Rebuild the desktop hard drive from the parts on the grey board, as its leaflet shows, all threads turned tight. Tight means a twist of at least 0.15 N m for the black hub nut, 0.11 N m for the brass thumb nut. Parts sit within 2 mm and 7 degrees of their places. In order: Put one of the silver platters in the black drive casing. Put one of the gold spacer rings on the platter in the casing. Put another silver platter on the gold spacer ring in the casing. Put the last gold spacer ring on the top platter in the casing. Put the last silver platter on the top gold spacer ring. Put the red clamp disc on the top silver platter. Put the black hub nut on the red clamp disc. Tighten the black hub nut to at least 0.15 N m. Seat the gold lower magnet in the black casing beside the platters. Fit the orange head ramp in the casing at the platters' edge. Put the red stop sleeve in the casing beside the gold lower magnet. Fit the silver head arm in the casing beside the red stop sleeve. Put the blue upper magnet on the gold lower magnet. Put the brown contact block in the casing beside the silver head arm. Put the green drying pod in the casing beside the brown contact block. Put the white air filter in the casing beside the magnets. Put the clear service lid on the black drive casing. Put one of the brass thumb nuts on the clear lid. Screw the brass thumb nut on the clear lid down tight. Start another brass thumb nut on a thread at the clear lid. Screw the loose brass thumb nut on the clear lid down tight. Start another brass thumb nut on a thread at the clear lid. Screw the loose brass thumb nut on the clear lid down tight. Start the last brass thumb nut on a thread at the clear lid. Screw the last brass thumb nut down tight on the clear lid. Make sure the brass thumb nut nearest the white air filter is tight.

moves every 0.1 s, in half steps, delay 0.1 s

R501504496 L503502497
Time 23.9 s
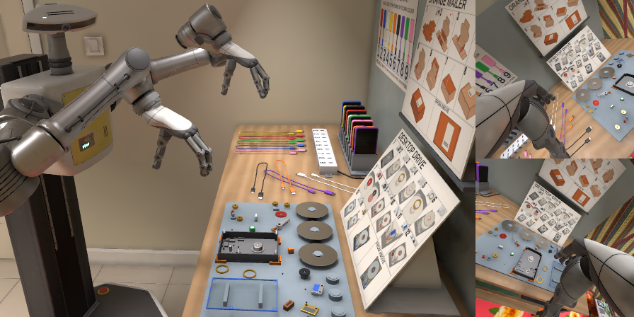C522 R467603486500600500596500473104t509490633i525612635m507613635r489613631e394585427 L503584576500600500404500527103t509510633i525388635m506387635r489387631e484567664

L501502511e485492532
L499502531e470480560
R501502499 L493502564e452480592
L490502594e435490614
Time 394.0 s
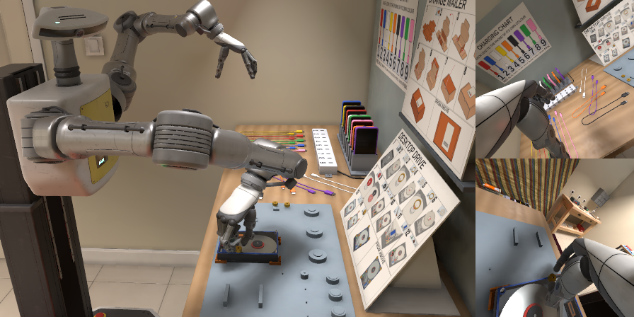C522 R498655479497600498428496431011t516531622i518570624m507547580r489544571e476573436 L497584638500600500400500509103t509510633i525388635m506387635r489387631e399547688

R500504500t501505500i501494500
Rt501505500
Rt501505500i501494500
Rt501505500i500494500
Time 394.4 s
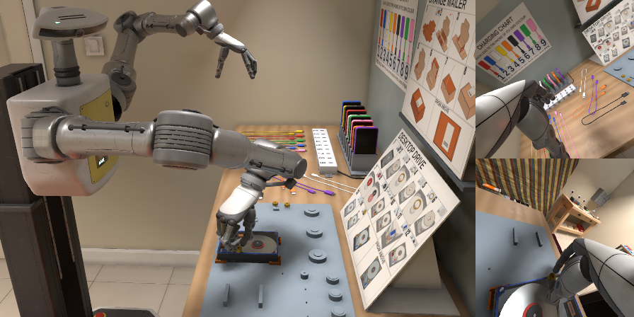C522 R498655480497600497428496431005t517535622i519566624m507547580r489544572e476573437 L497584638500600500400500509103t509510633i525388635m506387635r489387631e399547688

Rt501505500i500494500
Rt501505500i500499499
Rt500505498i501494497r500500499
R503504498500508500500t500506497i501493496m500500499r500500498
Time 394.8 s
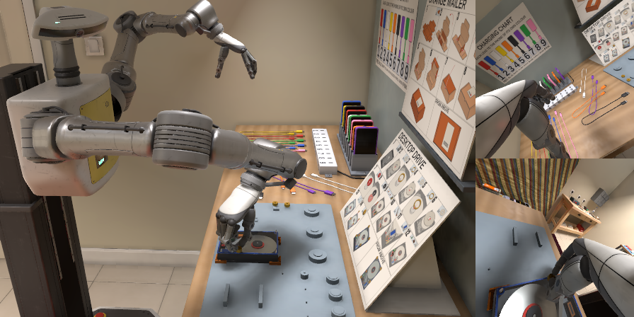C522 R497655480497600497428496431000t518538623i519562625m507547580r489544572e476573436 L496584638500600500400500509103t509510633i525388635m506387635r489387631e399547688

R503504498500548500500i501492497m500500498r500500497
R503504498500586500500t500507497m500500497e492516483
R503504498500570500500i502492497m500500497r500500498
R503506498500530500500t501509497i502492496
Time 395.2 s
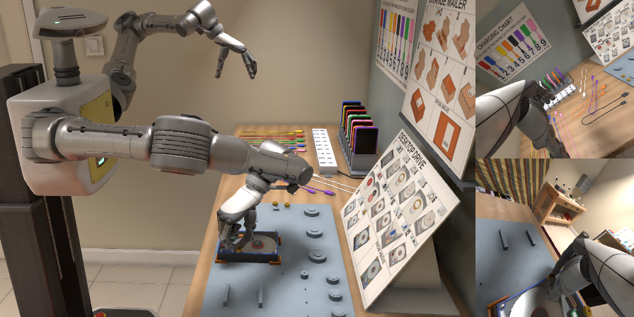C522 R498655480496600498410496456000t518538623i519562624m507547578r489544569e475575434 L497584638500600500400500509103t509510633i525388635m506387635r489387631e399547688

hold
Rt501511496i501490495m500500498r500501498
R503506498503508500500
R503506498503548500500t501512496i501488495
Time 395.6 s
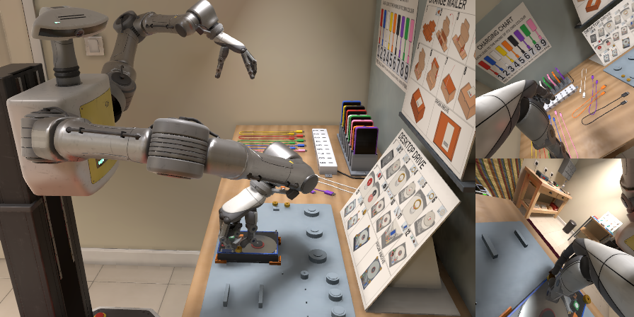C522 R498655480496600498405496468001t518538623i520562624m507547576r489544568e474575433 L496584639500600500400500509103t509510633i525388635m506387635r489387631e399547688

R503506498500586500500t501513495i502488494m500500499r500500499
R504506495500570500500t501514495i502487494m500500499r500500499
R502506493501530502500t502515494m500500499
Rt502515494i503486493m500500499r500500499
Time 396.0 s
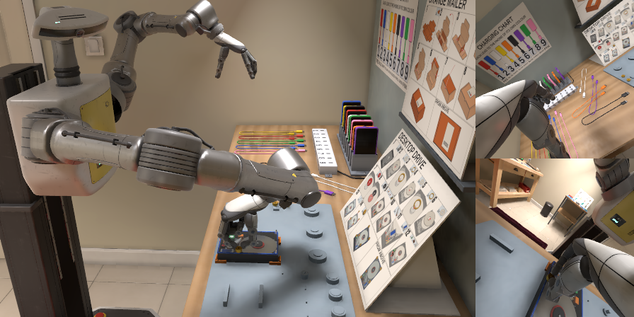C522 R498655480496600500400496506000t518538623i519561624m507547574r489545566e470578427 L497584639500600500400500509103t509510633i525388635m506387635r489387631e399547688

Rt502516493m500500499
R502506496500508500500t502517493i503485492m500500499r500501499
R504506495500550500500t502517492i502484491m500501499r500501499
R502506493500586500500t502518492i502483491m500501499
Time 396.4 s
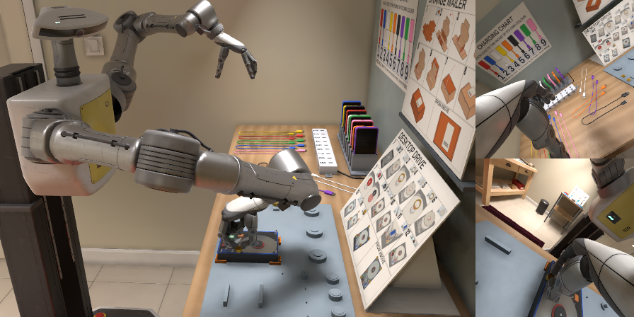C522 R498655480496600501401495512000t518538623i520562625m507547573r489545565e470579426 L497584639500600500400500509103t509510633i525388635m506387635r489387631e399547688

R502506493500570500500t502519492m500500499r500500499
Rt503520491i503482490m500500499r500500499
R500506493t502520491i499481488
Rt502521491i499480488m500500499r500500499
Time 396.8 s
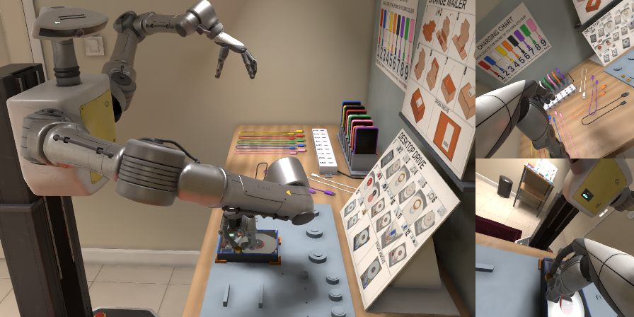C522 R499655481496600502415496552000t518538623i525561625m507548572r489545564e464580419 L496584638500600500400500509103t509510633i525388635m506387635r489387631e399547688

Rt503522490i504481488m500500499
R498506491500510500500t502522490i504480488m500500498r500501499
R498506491500532500500t502523489i504479487r500501499
R498506491501544502500t502524488i504479486
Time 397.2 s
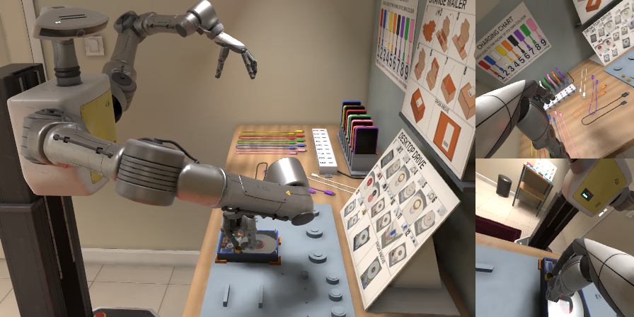C522 R499655481497600502416496554000t518538623i519560624m507548570r489546562e463580418 L497584639500600500400500509103t509510633i525388635m506387635r489387631e399547688

R497506490501530502500t503525488i505479486m500501499r500500499
Rt502525488i504479486
Rt502526487i504478485r500500499
Rt503526487m500500499
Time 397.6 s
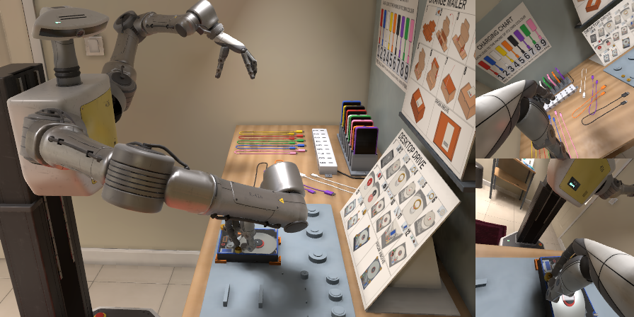C522 R499655480497600503428496570000t518538623i519559624m507549569r489546561e459580414 L497584638500600500400500509103t509510633i525388635m506387635r489387631e399547688

Rt502525488i504479487
Rt501513495i502489494
Rt500499500i499500500m500500501
Ri500501500m500500501
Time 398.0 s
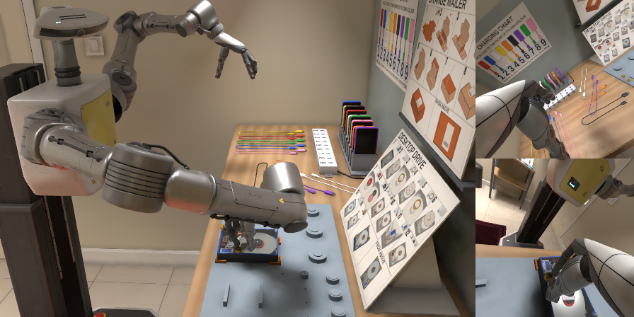C522 R499655480497600503428496570000t517538623i519559624m507549568r489546561e459580414 L497584639500600500400500509103t509510633i525388635m506387635r489387631e399547688

Rt500499500
R499506496t500498500i500500499
Rt500498500i500501499
Rt499495499i499506499m500500501r500499501
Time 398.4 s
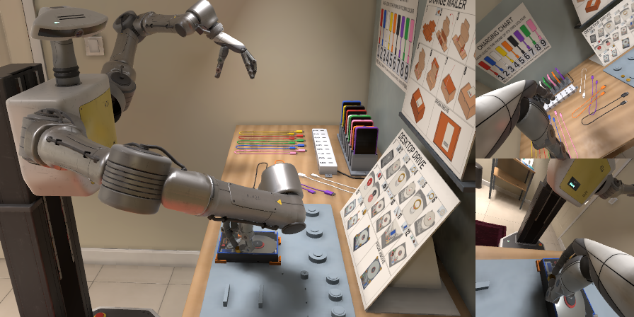C522 R498655480497600503429496570002t517536623i519561624m507549569r489546561e458580414 L496584638500600500400500509103t509510633i525388635m506387635r489387631e399547688

Rt499493499i499511499m500499506r500498505
Ri499510500r500497507
Rt499497500i499505501m499500507r500498507
Rm499500506r500499505
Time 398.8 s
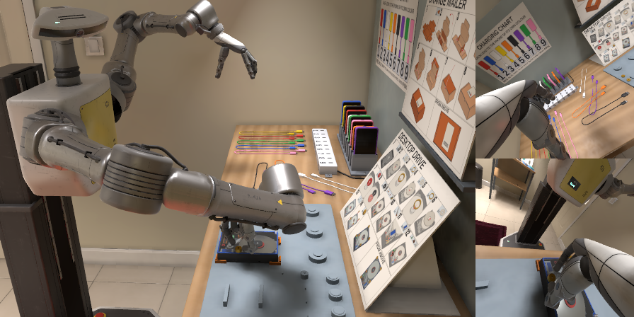C522 R498655480497600503429496570014t516530622i518572623m507548574r489544566e459581414 L497584638500600500400500509103t509510633i525388635m506387635r489387631e399547688

Ri500499500r500500504
R503500498t500501500m500500502
R503496498500498500500m500500502
R505490506500484500500
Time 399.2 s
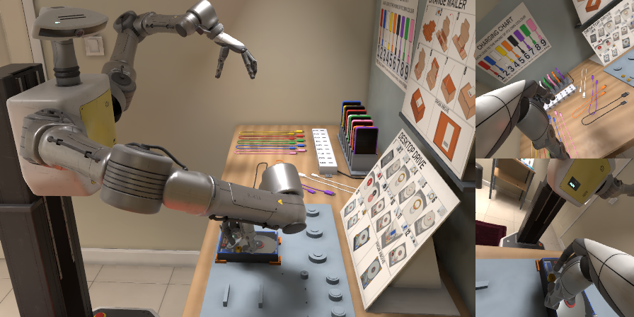C522 R498655480497600503428496570014t516530623i518572624m506547579r489543571e459580414 L497584638500600500400500509103t509510633i525388635m506387635r489387631e399547688

R510488517500464500500
R518490534500438500500e563484570
R523498548500412500500
R528500557499394498500
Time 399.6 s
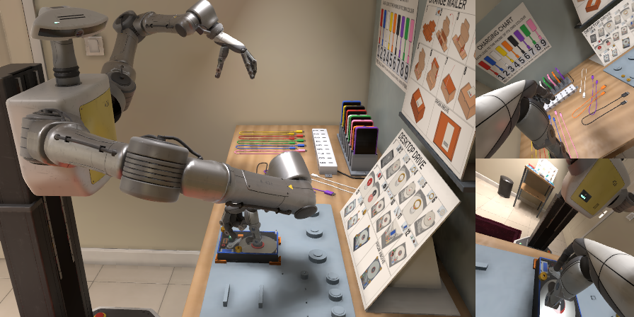C522 R500653483497600503414496551013t516530622i518572624m507547580r489543571e465579421 L496584638500600500400500509103t509510633i525388635m506387635r489387631e399547688

R528502561499386498500
R528502561497386500500
R526502561497384500500e555464636
R527502562499384498500e540440633
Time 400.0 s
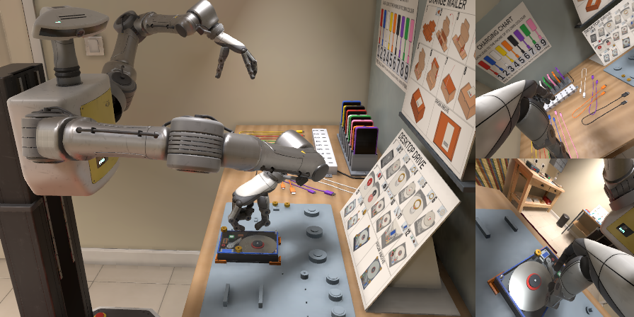C522 R506653497496600500406496467013t516530622i518572624m507547580r489543571e480578444 L497584638500600500400500509103t509510633i525388635m506387635r489387631e399547688

R528502561499384498500e527426632
R527502560499384498500e515436616
R527502560499384498500e505448594
R527502560500384497500
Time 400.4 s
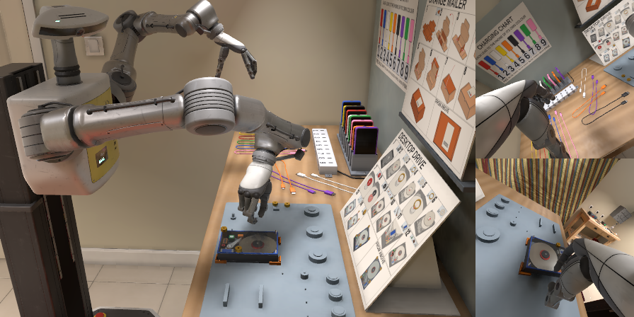C522 R511652510498600497460497409013t516530622i518572624m507547580r489543571e486566468 L497584639500600500400500509103t509510633i525388635m506387635r489387631e399546688

R529502558502384499500
R526502558502384499500
R527502560502384499500e494472519
R527502560502384499500
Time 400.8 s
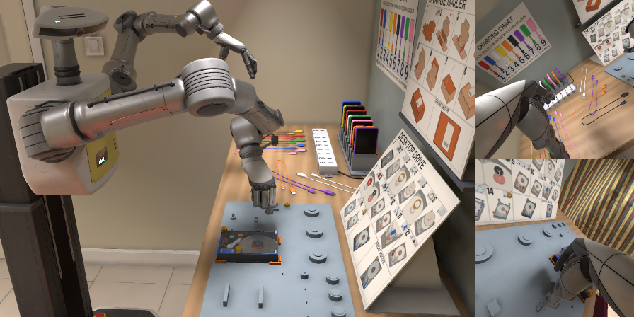C522 R517653522500600497539497408013t516530622i518572624m507547580r489543571e485558477 L497584638500600500400500509103t509510633i525388635m506387635r489387631e399547688

R527502560502384499500
R527502560502382499500
R527502560503384498500
R528508557504388499500
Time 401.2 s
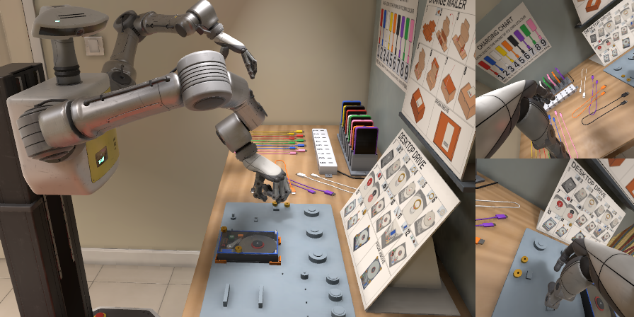C522 R521653533501600498590498456013t516530622i518572624m507547580r489543571e484554474 L497584638500600500400500509103t509510633i525388635m506387635r489387631e399546688

R525514554504394499500e497508470
R521516542504412499500
R516514528504438499500
R511510514504466499500
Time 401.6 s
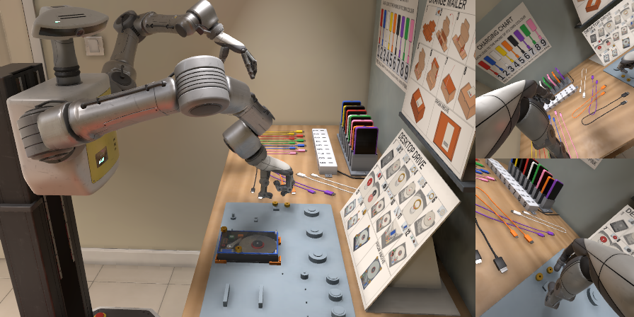C522 R526654544502600499596498527013t516530622i518572624m507547580r489543571e483555466 L497584638500600500400500509103t509510633i525388635m506387635r489387631e399547688

hold
hold
hold
hold
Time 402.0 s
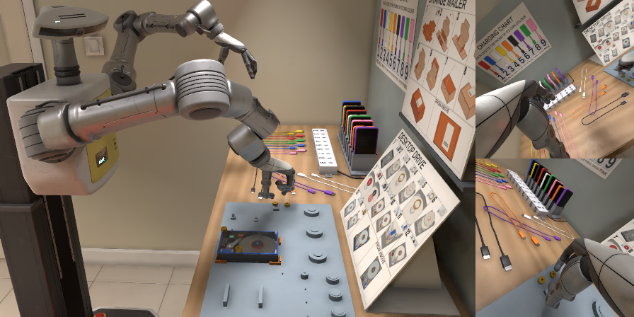C522 R527655546502600501591497541013t516530622i518572624m507547580r489543571e483557465 L497584638500600500400500509103t509510633i525388635m506387635r489387631e399547688

R502504499
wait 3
R500506500t500502500i500499500
R497512502498498501500t500505499i500496499m500500499r500500499
R495518506t500501500i500499500m500499500r501500500
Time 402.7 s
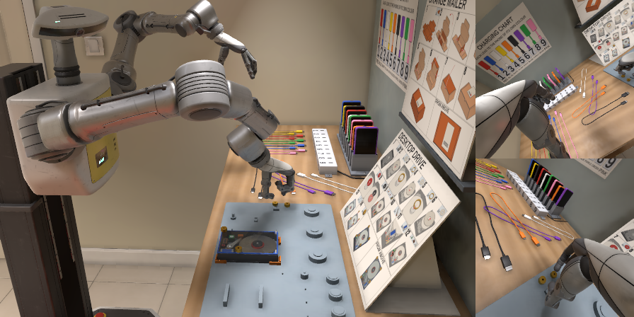C522 R527656547502600502591497541012t516531622i518572624m507547580r489543571e483557465 L497584638500600500400500509103t509510633i525388635m506387635r489387631e399547688

R494522509i500499500m500500501
R496526508m500500501r500500501
R498526504
R500522500
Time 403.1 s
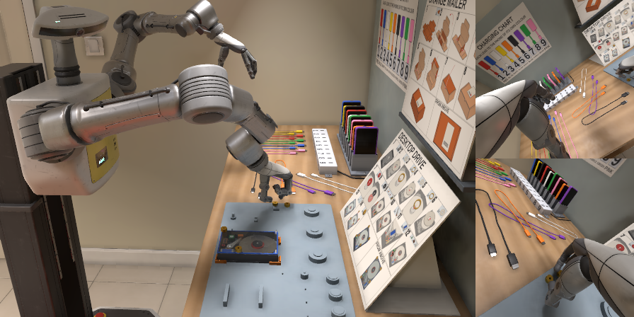C522 R526660549502600501591498541010t517532622i518570624m507547580r490543571e484560467 L497584639500600500400500509103t509510633i525388635m506387635r489387631e399547688

R502516499
hold
hold
hold
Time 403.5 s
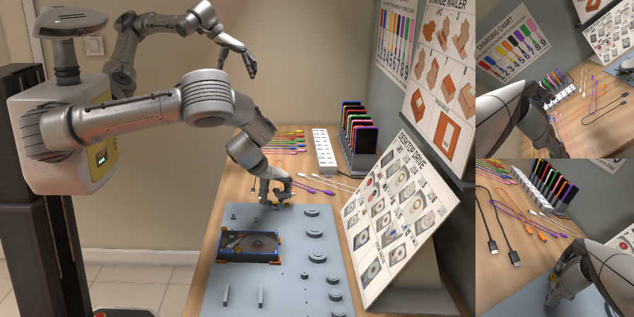C522 R526663549502600501591498541011t517532622i518570624m507547580r489543572e485562468 L497584638500600500400500509103t509510633i525388635m506387635r489387631e399547688

Rt500504500i500497500
Rt501505500i501495500
Rt501505500
Rt501505500i501495500
Rt501505500i500495500
Rt501505500i500495500
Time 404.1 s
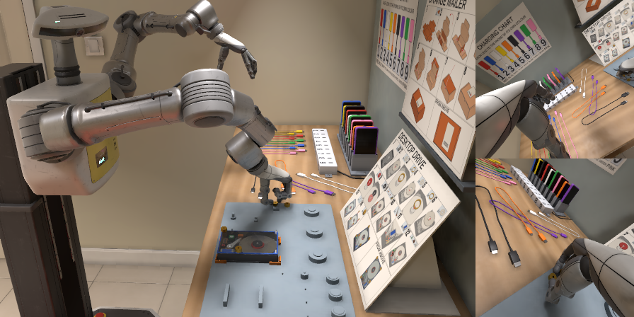C522 R526662549502600501591498541003t517537623i519566624m507547580r489543572e485562468 L497584638500600500400500509103t509510633i525388635m506387635r489387631e399547688

Rt500502499i500498499
Rt501505497i501495497m500500498r500500498
Rm500500497r500500497
R502498499t501507498i501494498m500500496r500500497
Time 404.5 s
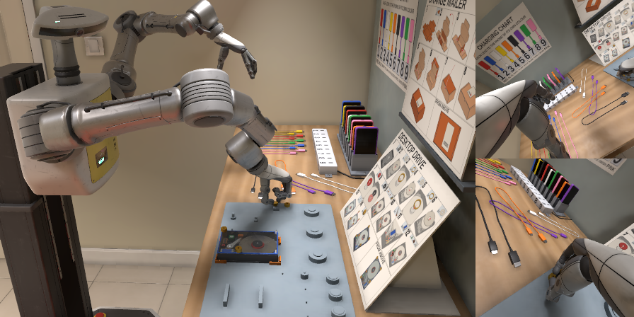C522 R526662549502600501591498541000t518539622i519564623m507547579r489543571e485562468 L497584638500600500400500509103t509510633i525388635m506387635r489387631e399547688

R501490494t501507498m500500497r500500497
R502480489t501508498i501493497m500500497r500500497
R501468474t501508497i501492496m500500497
R501456454500498500500t500509497i501491496m500500497r500501497
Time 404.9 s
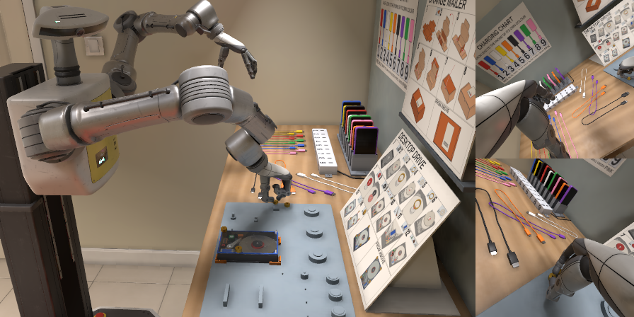C522 R525659548502600501591498541000t518540622i519564624m507547575r489543567e484560467 L497584638500600500400500509103t509510633i525388635m506387635r489387631e399547688

R497456432500496500500
R495466414501496502500t501510497i502489495m500500497r500501497e469460438
R497480402501496502500t501511496e464468429
R498492394501494502500t501512496i503488494m500501497r500501498e462478429
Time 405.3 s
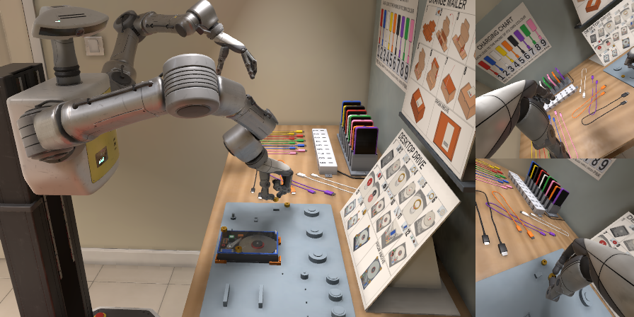C522 R524651533503600501590497543000t518540623i519564624m507547572r489544564e479552455 L497584638500600500400500509103t509510633i525388635m506387635r489387631e399546688

R497502392500494503500t501513495i503487494m500501498r500501498
R496502391500494503500t501513495i502487493m500501498
R496504395t501513495m500501498r500501498
R498508407500496500500t501513495
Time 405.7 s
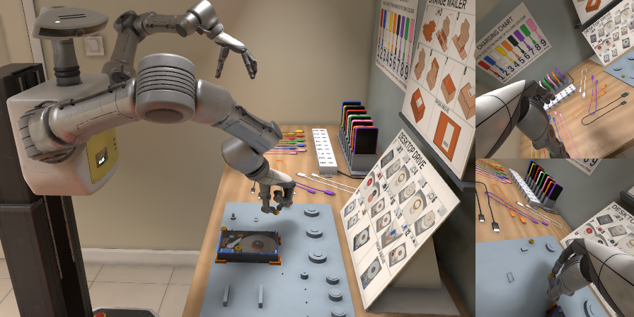C522 R523650514502600501588498547000t518540623i520564624m507548569r489545562e470549438 L497584638500600500400500509103t509510633i525388635m506387635r489387631e399547688

R498512431500496500500t501513494e477492472
R500514460t501510496i502490495e490494490
R503510480t500506497i501493497e500498500
Rt500506497
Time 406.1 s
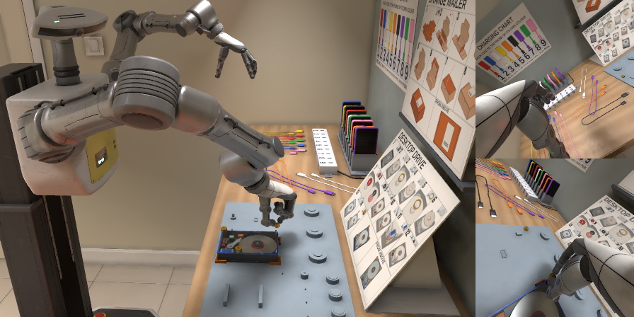C522 R522652500502600501587497549000t518540623i519563624m507549568r489546560e463549429 L496584638500600500400500509103t509510633i525388635m506387635r489387631e399546688

Rt500507497
Rt500507498m500500501r500500501
hold
Rt500507498
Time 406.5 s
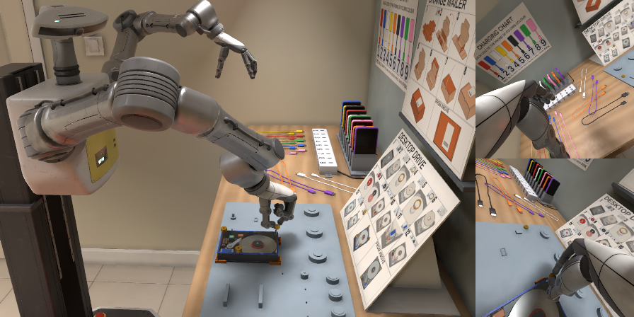C522 R523652499502600501587498549000t518539623i519563624m507549568r489546561e463549428 L497584638500600500400500509103t509510633i525388635m506387635r489387631e399546688

Rt500507497
Rt500507497
Rt500507497
Rt500506498
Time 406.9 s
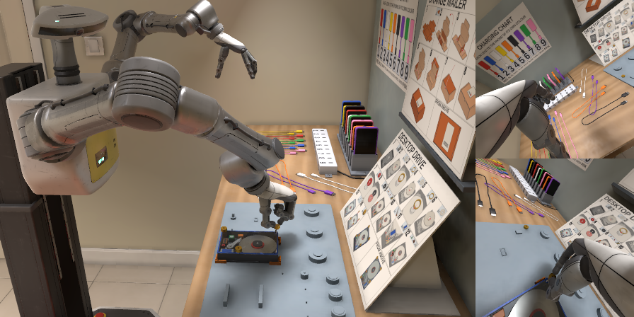C522 R523652499502600501587498549000t518539623i519564624m507549569r489546561e463549428 L497584638500600500400500509103t509510633i525388635m506387635r489387631e399546688

Rt500506498
Rt500506498
Rt500507497
R503504498t500507497
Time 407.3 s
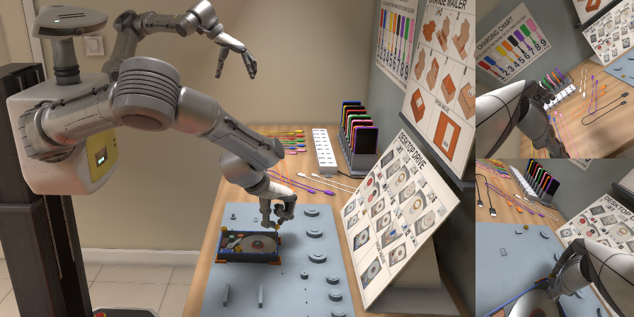C522 R523652499502600501587498549000t518539623i519563624m507549569r489546561e463549428 L497584638500600500400500509103t509510633i525388635m506387635r489387631e399546688

R502506499t500507497
R500508500t500506498
R499510498t499506498
R500512497t499506498
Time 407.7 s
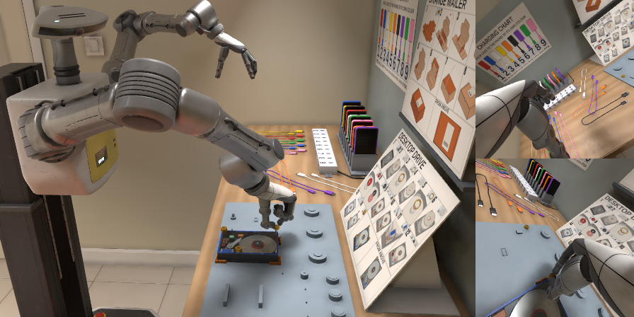C522 R522653500502600501587498549000t518539623i519563624m507549569r489546561e464550428 L497584638500600500400500509103t509510633i525388635m506387635r489387631e399546688

R502512496t499506497
R503510498t499507497
Rt499507497
Rt500508497
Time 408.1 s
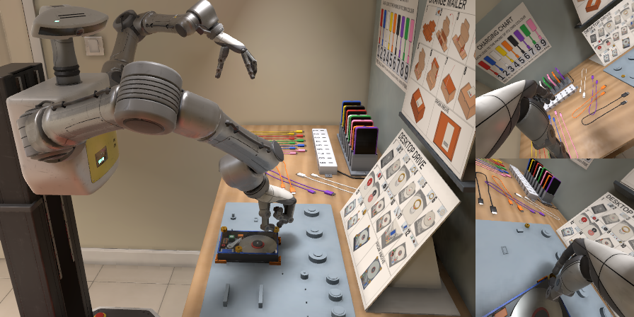C522 R522654499502600501587497549001t518539623i519563624m507549569r489546561e464551428 L497584638500600500400500509103t509510633i525388635m506387635r489387631e399546688

Rt500509497i502491496r500500499
Rt500511496i502490495m500500499
R502506499500504503500t500512496i502489495
R500508497498536501500t500513495i502488494e507534492
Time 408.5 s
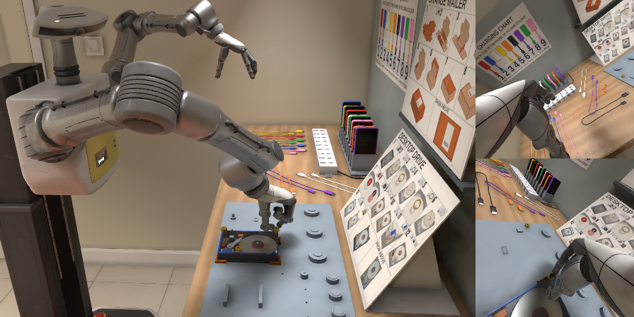C522 R522654499502600501587498548001t518539623i519563624m507549568r489546560e464551428 L497584638500600500400500509103t509510633i525388635m506387635r489387631e399546688

R502510496499572498500t500513495
R502510496502600496500t501513495
R505510496500614497500t501512495
R504508499499624498500t501512496i502489495e570524597
